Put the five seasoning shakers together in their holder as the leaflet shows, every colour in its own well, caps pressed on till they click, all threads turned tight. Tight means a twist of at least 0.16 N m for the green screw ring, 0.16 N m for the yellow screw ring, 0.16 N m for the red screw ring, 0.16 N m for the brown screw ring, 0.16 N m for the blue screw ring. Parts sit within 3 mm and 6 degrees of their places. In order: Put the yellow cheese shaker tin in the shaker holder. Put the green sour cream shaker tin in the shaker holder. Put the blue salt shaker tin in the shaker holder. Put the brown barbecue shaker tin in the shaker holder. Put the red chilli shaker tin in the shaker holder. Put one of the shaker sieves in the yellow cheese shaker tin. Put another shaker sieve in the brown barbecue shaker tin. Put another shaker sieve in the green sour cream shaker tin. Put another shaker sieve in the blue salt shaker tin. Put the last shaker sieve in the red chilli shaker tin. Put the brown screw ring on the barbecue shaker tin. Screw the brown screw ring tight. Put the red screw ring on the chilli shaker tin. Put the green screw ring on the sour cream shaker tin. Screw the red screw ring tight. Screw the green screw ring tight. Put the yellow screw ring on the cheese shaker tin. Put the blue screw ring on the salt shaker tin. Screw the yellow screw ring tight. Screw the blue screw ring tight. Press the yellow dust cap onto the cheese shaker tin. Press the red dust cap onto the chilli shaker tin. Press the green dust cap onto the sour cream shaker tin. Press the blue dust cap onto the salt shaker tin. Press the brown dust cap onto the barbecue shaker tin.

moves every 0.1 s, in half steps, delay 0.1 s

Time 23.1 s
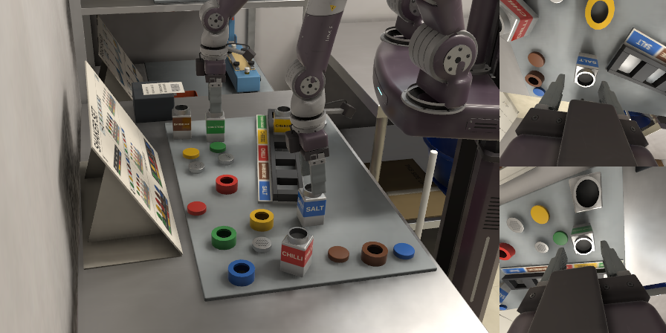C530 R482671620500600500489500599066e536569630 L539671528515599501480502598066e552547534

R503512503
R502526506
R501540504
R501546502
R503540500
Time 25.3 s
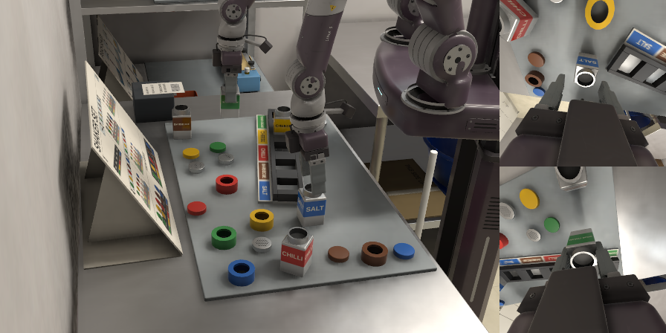C530 R494665627498600500493500600047e544557633 L539671528515599501480502598066e552547534

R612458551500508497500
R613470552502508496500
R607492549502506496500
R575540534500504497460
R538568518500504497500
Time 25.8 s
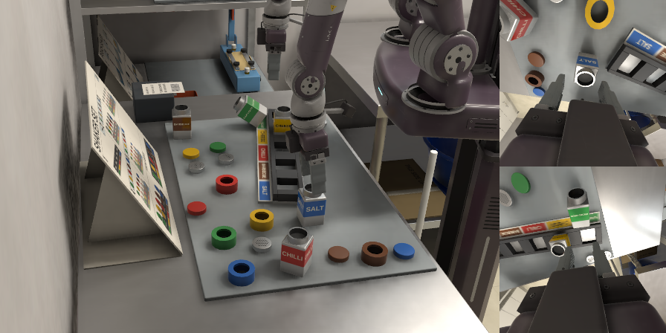C530 R522657640499600500499500600038e562541641 L539671528515599501480502598066e552547534

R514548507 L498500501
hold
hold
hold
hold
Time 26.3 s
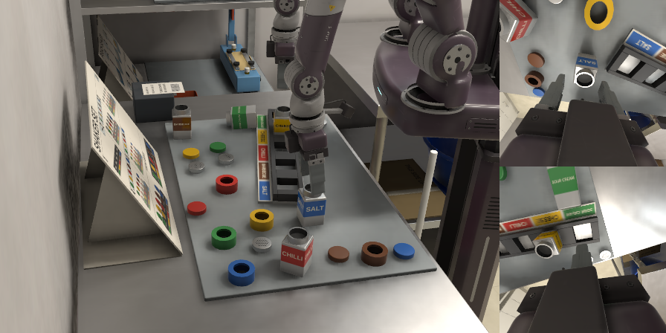C530 R526666642500600500501500600000e557546642 L538671528515599501480502598066e552548534

hold
R497498500500500500540
R480498498499500498540
R458498496500500497540
R432512493501500494529
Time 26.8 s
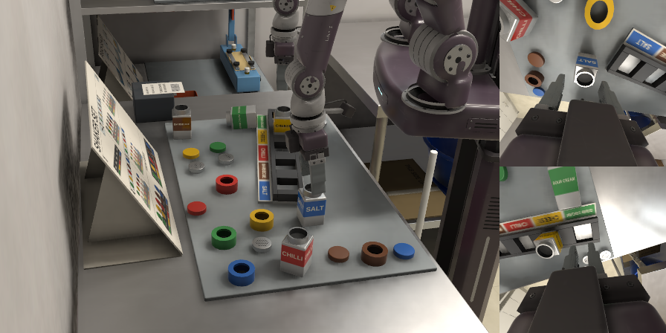C530 R525666642501600500501500600037e557546642 L538671528515599501480502598066e552548534

R417530491501500494500
R409540490499502493500
R414542490501502494500
R438540494500500497500
R462536495
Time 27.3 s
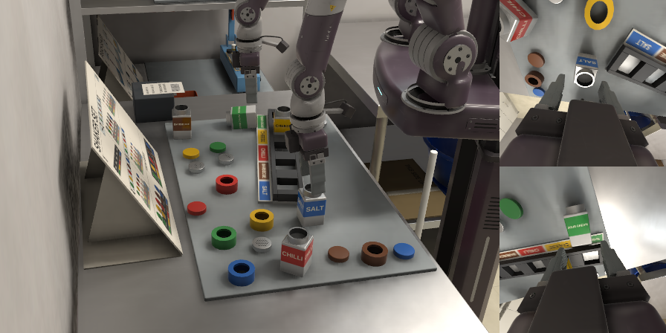C530 R504674640507600500502500600066e542560640 L538671528515599501480502598066e552547534

R482522497498500501500
hold
hold
hold
R503512503500500497500
